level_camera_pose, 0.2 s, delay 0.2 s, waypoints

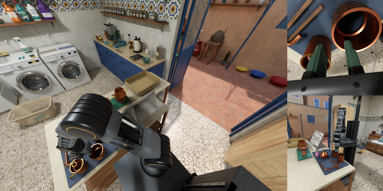R -354 670 158, 1 100 0, 98 -1 21, 34. Base. Camera 1613, 0 72 70, 100 0 0
R411668290501600500598499521034 B500500500

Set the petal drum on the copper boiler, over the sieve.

R411672292501600500598499521034
